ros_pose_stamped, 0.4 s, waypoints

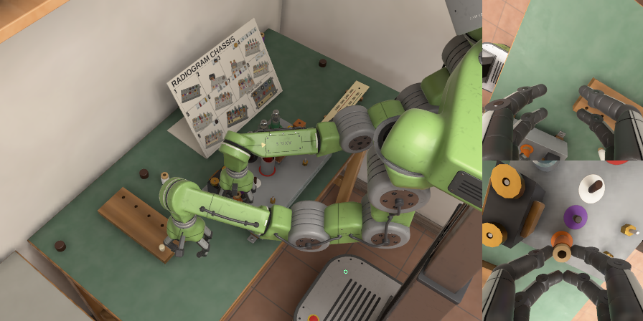R 466 204 105, -1 2 -100, -87 -49 0, 20, tips 19 -18 145, 18 18 146, -18 7 142, -18 -7 142. L 463 416 147, -1 0 -100, 88 48 -1, 42, tips 18 29 147, 18 -29 147, -18 -29 146, -18 28 147. Base. Camera 11 806 1341, 35 -47 -81, -80 -60 1
right_pose: {position: {x: 0.4658, y: 0.2044, z: 0.1049}, orientation: {x: -0.863, y: 0.505, z: 0.007, w: 0.005}}
right_gripper: {position: 0.0195}
right_thumb: {thumb_x: 0.0185, thumb_y: -0.0179, thumb_z: 0.1455}
right_index: {index_x: 0.0184, index_y: 0.0176, index_z: 0.1456}
right_middle: {middle_x: -0.0184, middle_y: 0.0072, middle_z: 0.1419}
right_ring: {ring_x: -0.0184, ring_y: -0.0072, ring_z: 0.1421}
left_pose: {position: {x: 0.4633, y: 0.4159, z: 0.1469}, orientation: {x: -0.510, y: -0.860, z: 0.002, w: 0.002}}
left_gripper: {position: 0.0417}
left_thumb: {thumb_x: 0.0181, thumb_y: 0.0288, thumb_z: 0.1470}
left_index: {index_x: 0.0184, index_y: -0.0290, index_z: 0.1468}
left_middle: {middle_x: -0.0184, middle_y: -0.0287, middle_z: 0.1465}
left_ring: {ring_x: -0.0184, ring_y: 0.0284, ring_z: 0.1465}
base: {forward: 0.0000, left: 0.0000, turn_left: 0.000}

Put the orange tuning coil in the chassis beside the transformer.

right_pose: {position: {x: 0.4656, y: 0.2022, z: 0.1283}, orientation: {x: -0.863, y: 0.506, z: 0.007, w: 0.006}}
right_gripper: {position: 0.0381}
right_thumb: {thumb_x: 0.0185, thumb_y: -0.0282, thumb_z: 0.1463}
right_index: {index_x: 0.0184, index_y: 0.0256, index_z: 0.1468}
right_middle: {middle_x: -0.0184, middle_y: 0.0242, middle_z: 0.1462}
right_ring: {ring_x: -0.0184, ring_y: -0.0242, ring_z: 0.1463}
left_pose: {position: {x: 0.4634, y: 0.4160, z: 0.1470}, orientation: {x: -0.510, y: -0.860, z: 0.002, w: 0.003}}
left_gripper: {position: 0.0420}
left_thumb: {thumb_x: 0.0181, thumb_y: 0.0297, thumb_z: 0.1470}
left_index: {index_x: 0.0184, index_y: -0.0289, index_z: 0.1469}
left_middle: {middle_x: -0.0184, middle_y: -0.0284, middle_z: 0.1466}
left_ring: {ring_x: -0.0184, ring_y: 0.0287, ring_z: 0.1466}
base: {forward: -0.0001, left: 0.0000, turn_left: 0.000}
